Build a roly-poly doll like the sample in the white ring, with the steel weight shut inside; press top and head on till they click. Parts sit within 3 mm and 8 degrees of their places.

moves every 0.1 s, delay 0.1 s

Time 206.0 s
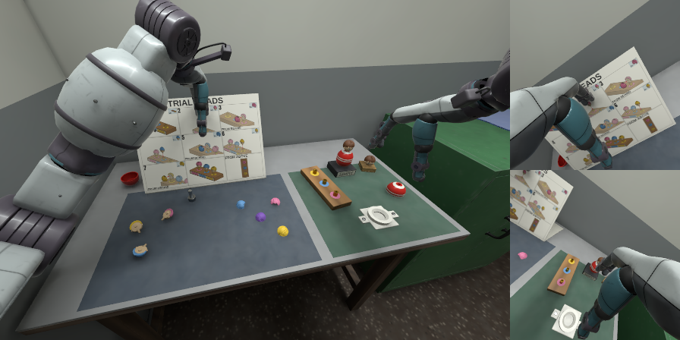C538 R588568353500600501480499598119t521486652i530630654m506630655e667497240 L462560388500600500519500402119t522514652i530370654m506370654e400575300

hold
B499499500
B498496499
B496491499
B493487498
B490483498
B488479497
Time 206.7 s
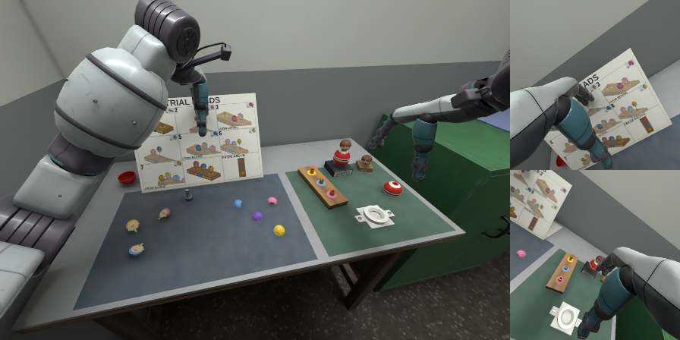C538 R588568353500600500480500598119t521486652i530630654m506630655e668497239 L462560388500600500519500402119t522514652i530370654m506370654e401575299

B486475497
B485472496
B483469496
B482466496
B480464495
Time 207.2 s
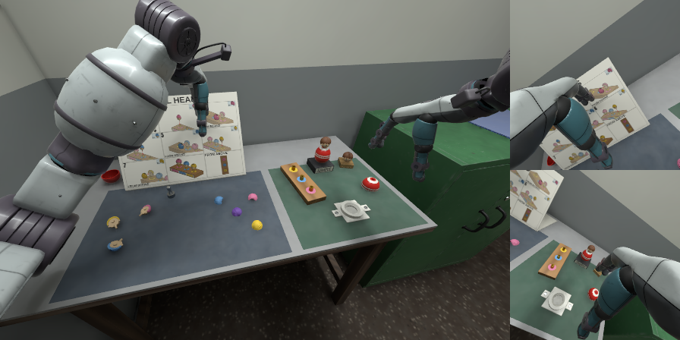C538 R588568353500600501480499598119t521486652i530630654m506630655e667497240 L462560388500600500519500402119t522514652i530370654m506370654e400575300

B479462495
B479461495
B479461495
B479461494
B478461495
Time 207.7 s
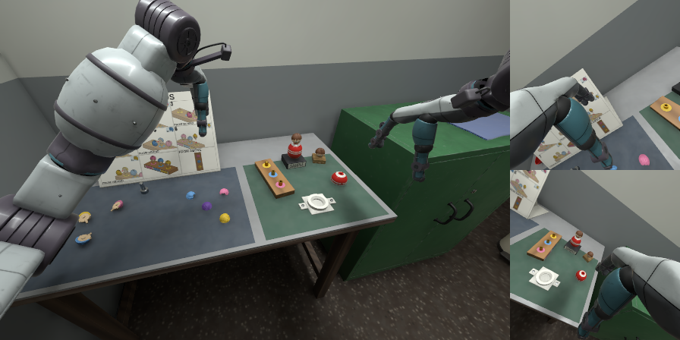C538 R588568353500600501480499598119t521486652i530630654m506630655e669497239 L462560388500600500519500402119t522514652i530370654m506370654e402575300

B479461495
B479463495
B481465495
B482467496
B483469496
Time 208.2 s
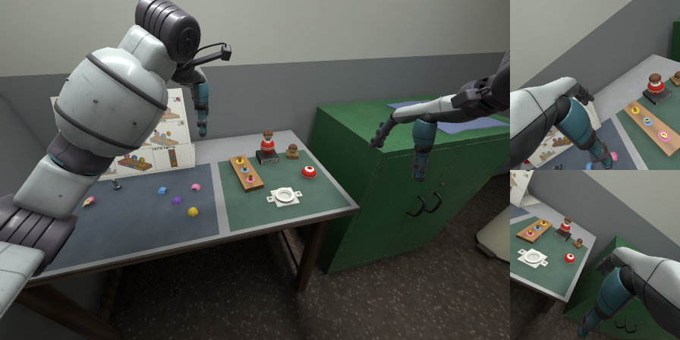C538 R588568353500600501480499598119t521486652i530630654m506630655e667497240 L462560388500600500519500402119t522514652i530370654m506370654e399575300

B485472496
B487476496
B489479497
B491483498
B493488499
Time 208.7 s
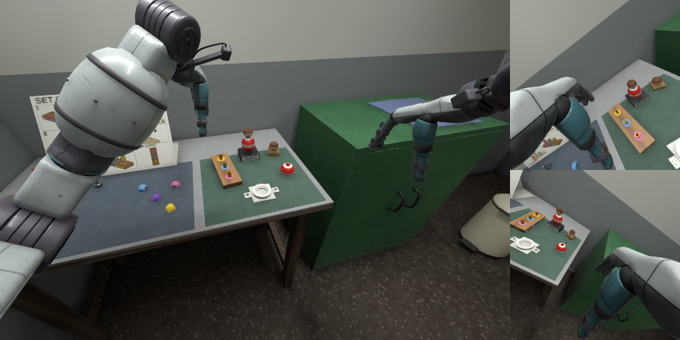C538 R588568353500600501480499598119t521486652i530630654m506630655e668497240 L462560388500600500519500402119t522514652i530370654m506370654e400575300

B495492499
hold
hold
hold
hold
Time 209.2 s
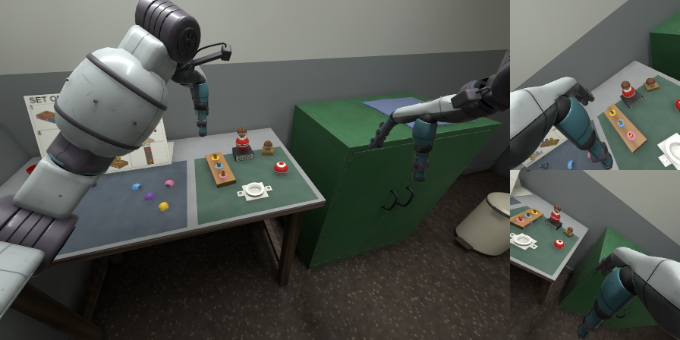C538 R588568353500600501480499598119t521486652i530630654m506630655e667497240 L462560388500600500519500402119t522514652i530370654m506370654e399575300

hold
hold
hold
Li501500500
Li502500500m501500500
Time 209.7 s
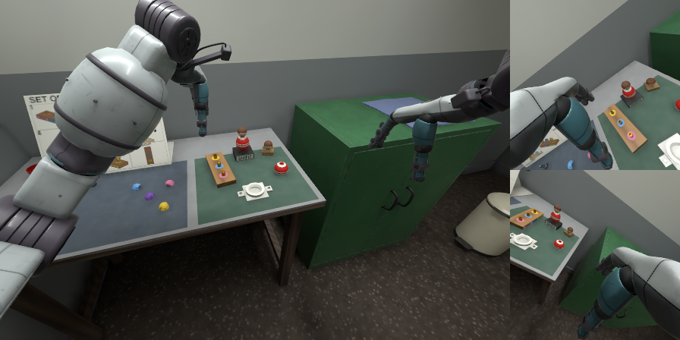C538 R588568353500600501480499598119t521486652i530630654m506630655e667497240 L462560388500600500519500402119t522514652i530370654m506370654e400575300

Li503500500m502500500
Lm503500500
hold
Li501500500
hold
hold
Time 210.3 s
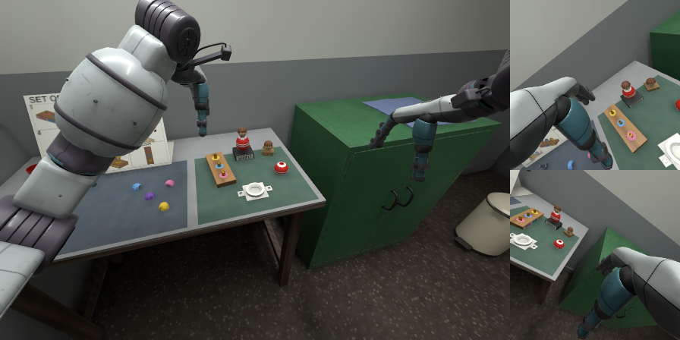C538 R588568353500600501480499598119t521486652i530630654m506630655e667497240 L462560388500600500519500402119t522514652i533371654m509370654e400575300

L490500499500499500500t500498501i500505501m500503500e487494495
L477501497500498500500t500494501i500509501m500506500e474489489
L461501494500498500500t500491501i500511500m500509500e467493483
L451502493500498500500t500489501i500511500m500511500e466500479
L445502493500498499500t500489501i500510500m500511500e466503476
L443502493500497499500i500510500m500511500
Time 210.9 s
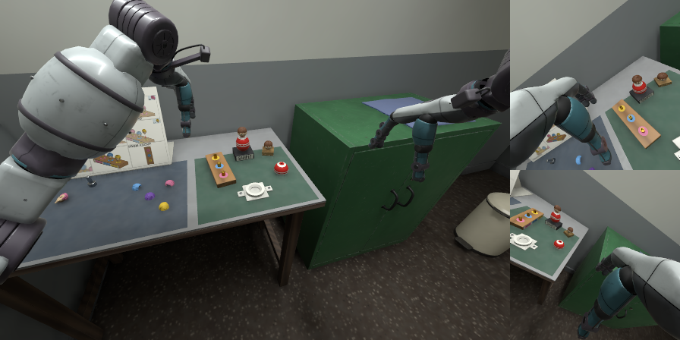C538 R588568353500600501480499598119t521486652i530630654m506630655e667497240 L446560386500600500522500403101t522504653i533385655m509381654e384573291

L442502492500497500500i500511500m500511500
L442502492500497501500t499499498i500505500m500511500
L442502493500497500500t500495499i500505500m500505500
L442502494500497500500t500492499i500503500m500505500e473498473
L442503494500496500500t500490500m500503500e474497473
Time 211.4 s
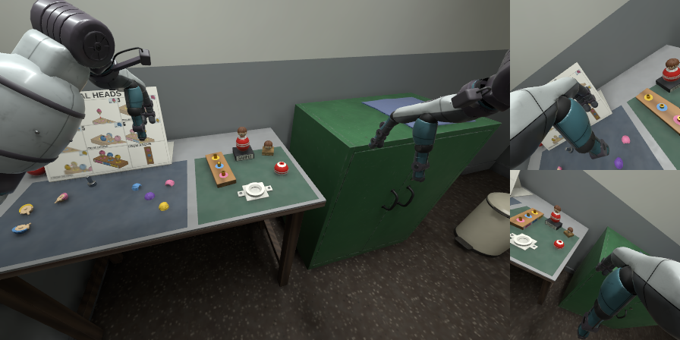C538 R588568353500600501480499598119t521486652i530630654m506630655e667497240 L415561382501600500527500404078t522495653i533396655m509395654e369574277

L442503494500496501500t500499500i500502500e476497474
L443504495500496501500t500496501i500504500m500505500e479498476
L443503496500496500500t500498500i500501500m500501500e481497477
L442504496500497500500t500499500e483496479
L442503497500497500500t500495500i500501500m500501500e484496479
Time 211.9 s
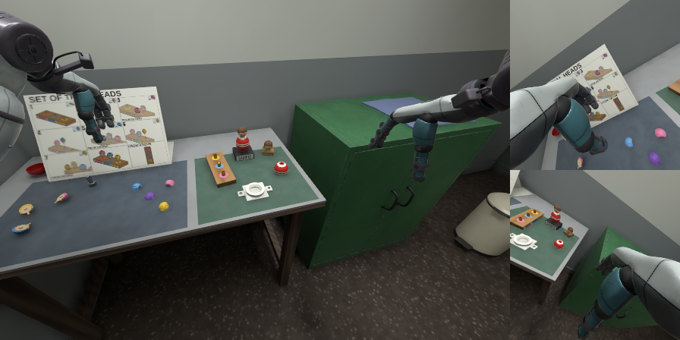C538 R588568353500600501480499598119t521486652i530630654m506630655e667497240 L388563379500600500533500406067t522488654i533400655m509400655e360573267

L443504497500496500500t500499500i500499500m500499500e486495481
L443504498500496501500t500497500i500501500m500501500
L442505500500496501500t500500499i500499500m500499500
L442506501501496501500i500499500
L443507503501497501500
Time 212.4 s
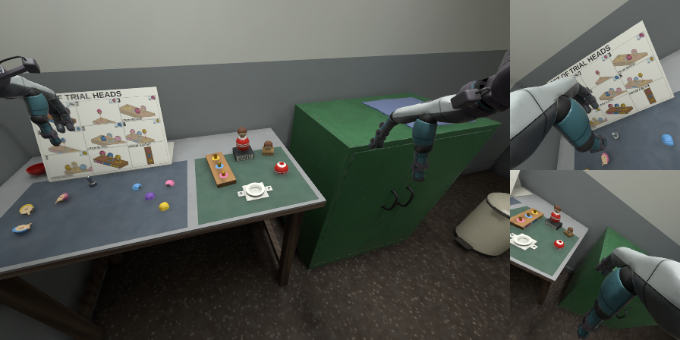C538 R588568353500600501480499598119t521486652i530630654m506630655e667497240 L358565378500600499539499408064t522485653i533400655m509400655e353571258

L443507505500497501500e498496499
L444508508500496500500e501495505
L445509512501496501500
L447512517501497501500
L449514521501497501500
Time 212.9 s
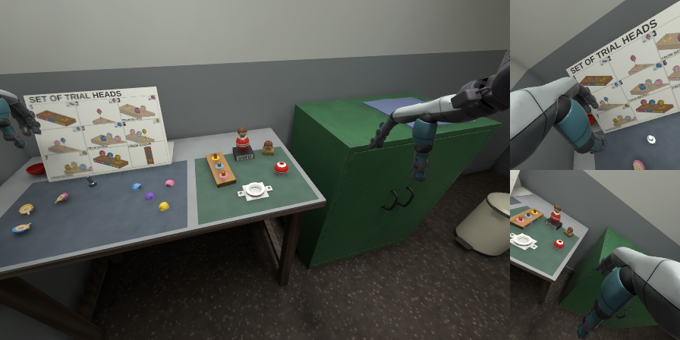C538 R588568353500600501480499598119t521486652i530630654m506630655e667497240 L325570382501600499545499411066t522485653i533399655m509399655e353566260

L451519523500497501500
L455524524500497501500
L462533521
L470540516501498502500
L480542511501498502500
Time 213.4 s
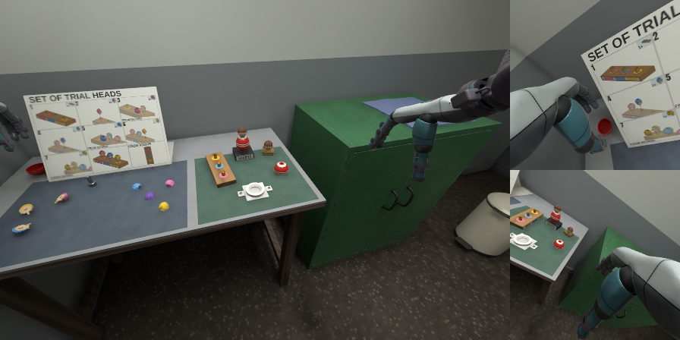C538 R588568353500600501480499598119t521486652i530630654m506630655e667497240 L303580392502600499549498413066t522485653i533399655m509399655e359559271

L489538507501498502500
L496529504
L499520502
L500509501
hold
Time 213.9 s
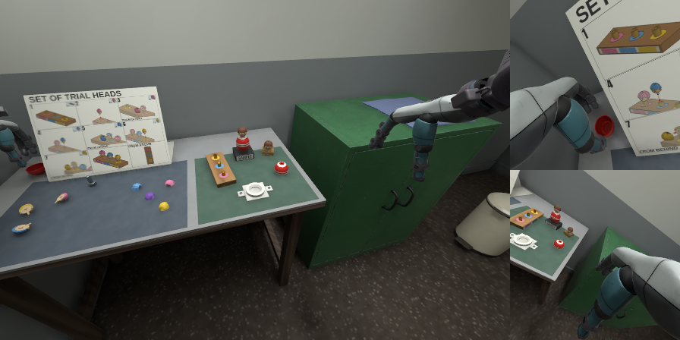C538 R588568353500600501480499598119t521486652i530630654m506630655e667497240 L297597395500600500551500414066t522485653i533399655m509399655e362562274

hold
hold
hold
L500508501
L499517502
L499523502
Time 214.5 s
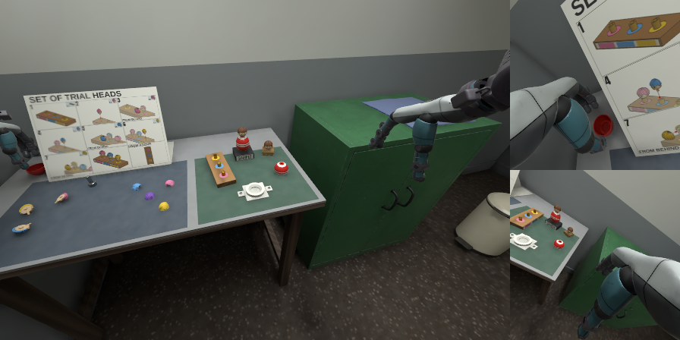C538 R588568353500600501480499598119t521486652i530630654m506630655e667497240 L297600396500600500551500414066t522485653i533399655m509399655e362563274

L499522501
L500519500
L500513499
L500507499
hold
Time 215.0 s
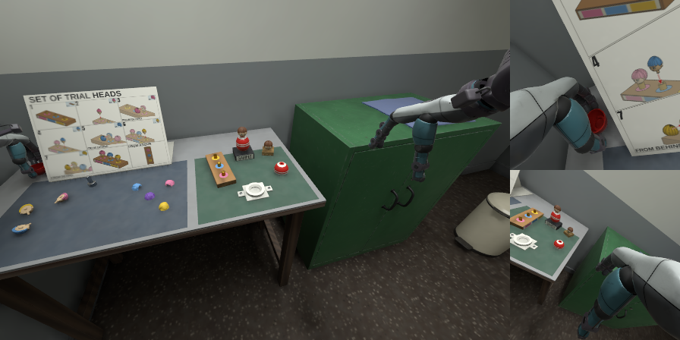C538 R588568353500600501480499598119t521486652i530630654m506630655e667497240 L297610396500600500551500414066t522485653i533399655m509399655e364567274

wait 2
Lt500496501i500503500m500504500
Lt500494501i500505500m500505500
Lm500505500
Lt500496500i500505500m500505500
Lt500496500i500505500m500505500
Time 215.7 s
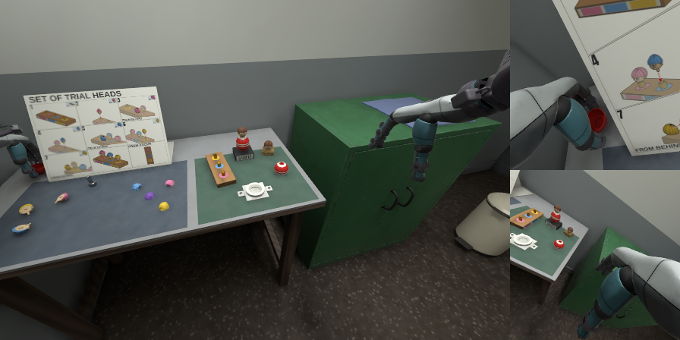C538 R588568353500600501480499598119t521486652i530630654m506630655e667497240 L297610396500600500551500414055t522480654i533404655m509405654e364567274

Li500505500m500505500
Lt499496500i500505500m500505500
Lt500499500i500501500m501500500
Lt500495499i500501499m500501499
Lt501491499i500502500m500502499
